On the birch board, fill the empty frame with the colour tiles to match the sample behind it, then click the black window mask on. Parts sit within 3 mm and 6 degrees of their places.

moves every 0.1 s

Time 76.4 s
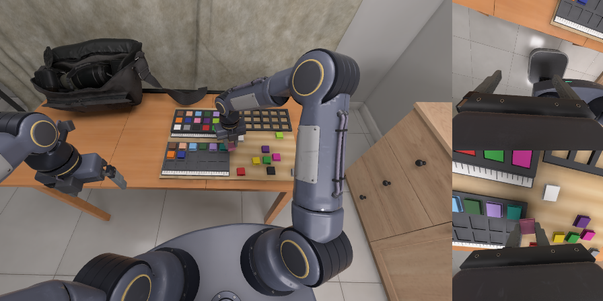C556 R500662365506600496597495523029e540553327 L416616298500600500598500518110e415534223

R444499491499512499500
R444499491500512499500
R444501490500512499500
R446502490500511499500
R455505492500507499500
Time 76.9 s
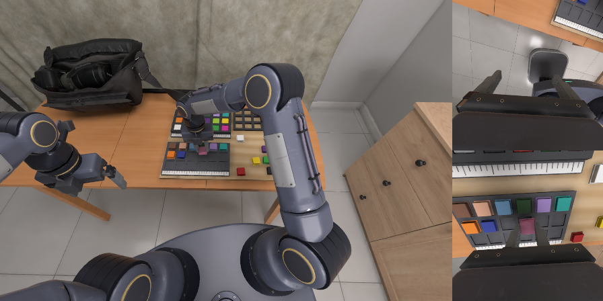C556 R471662360508599493600492502029e519559327 L417616298500600500598500518110e416534223

R466507494e477517502
R483505497500500501500e490511503
R495501499e498504502
hold
hold
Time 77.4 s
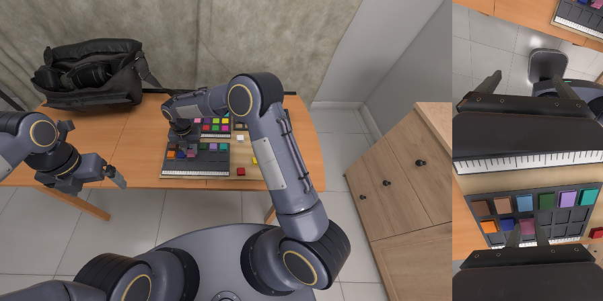C556 R462664359507599493600493500029e512563327 L417616298500600500598500518110e416534223

hold
hold
hold
R502499500
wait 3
R501506499
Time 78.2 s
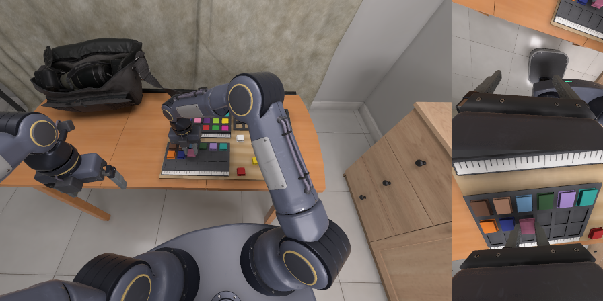C556 R462664359507599493600493500029e513563327 L417616298500600500598500518110e416534223

R501512499
R500511501
R499504502502500501500
R500502501505500504500
R501502499507500507500
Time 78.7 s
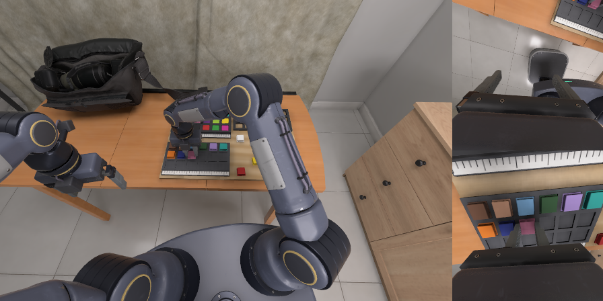C556 R462669359504600497600496500029e512564327 L417616298500600500598500518110e416534223

R501502499505500506500
hold
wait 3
R501499499500500500510
R501499499500500500506
hold
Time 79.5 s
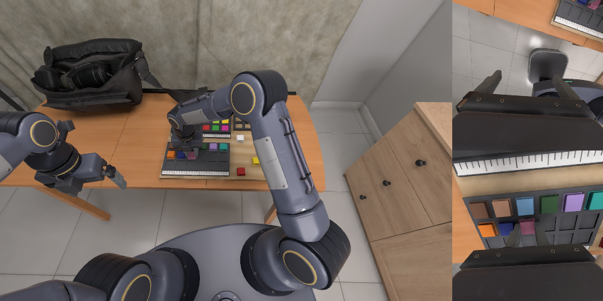C556 R462669359500600500600500500029e514562327 L417616298500600500598500518110e416534223

hold
hold
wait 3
R503491500
R508483501500500500505
R526482503
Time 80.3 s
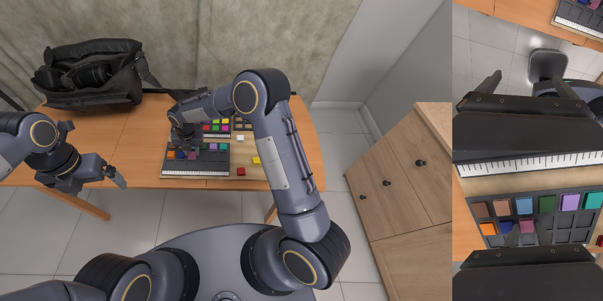C556 R463666359500600500600500500035e516560326 L417616298500600500598500518110e416534223

R546488504
R558494506
R561497506
R560499506
R561499506
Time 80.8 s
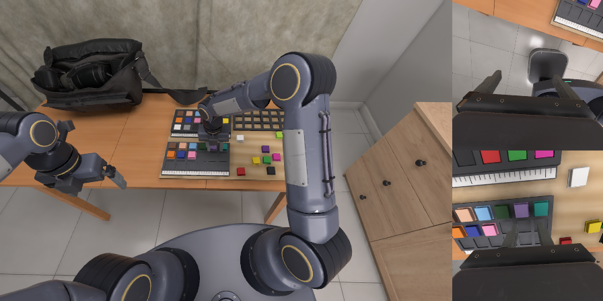C556 R489663363500600500600500500040e534552325 L416616298500600500598500518110e416534223

R561499506
R560499506e539494496
R559499506
R560500506
R560501506
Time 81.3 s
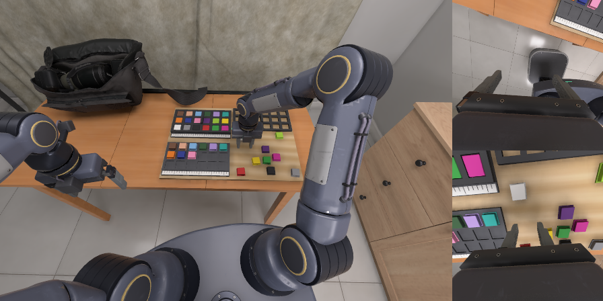C556 R520663366500600500600500500040e553549322 L416616298500600500598500518110e415534223

R558503505
R548507504
R534510503
R518507502
hold
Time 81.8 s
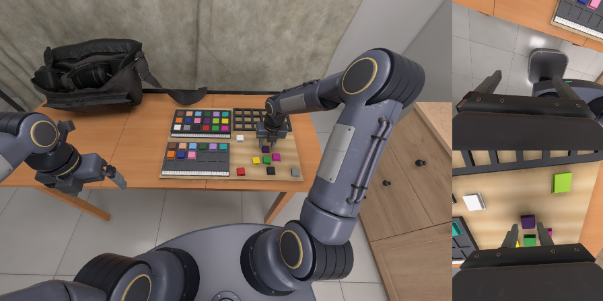C556 R541666369500600499600500500040e563550321 L416616298500600500598500518110e415534223

hold
hold
hold
hold
R499500499
hold
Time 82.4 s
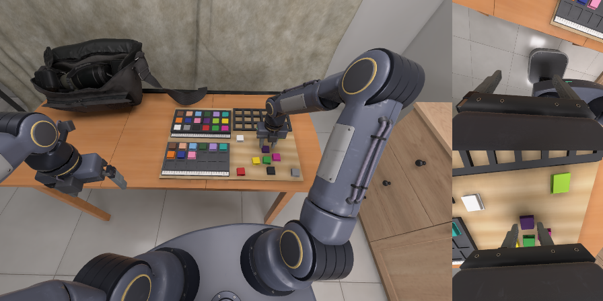C556 R541666369500600500600500500040e563550321 L416616298500600500598500518110e415534223

R499499499
hold
R500499499
R500501499
R500505499
R500510500500499500500
R500512500
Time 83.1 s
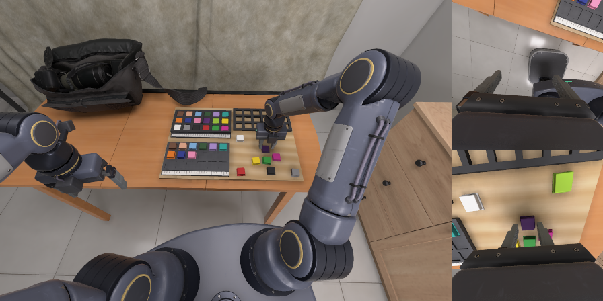C556 R540668369500600499600500500040e563551323 L416616298500600500598500518110e415534223

R500510500
hold
R500501499
hold
R500499499501500500460
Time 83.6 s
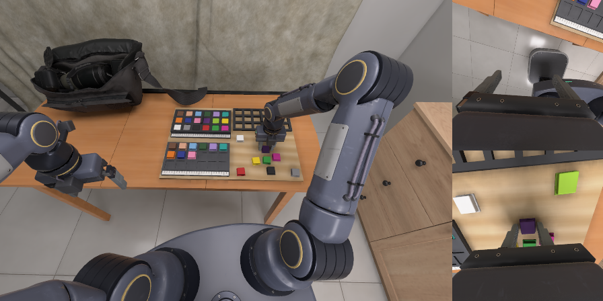C556 R540671369500600499600500501040e562553324 L416616298500600500598500518110e415534223

hold
hold
hold
hold
hold
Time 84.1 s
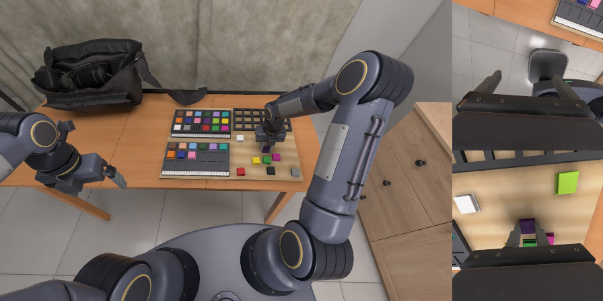C556 R540671369500600500600500501029e562552324 L416616298500600500598500518110e415534223

hold
hold
R499489499
R496479499
R480477497499500500500
R463481494498500499500
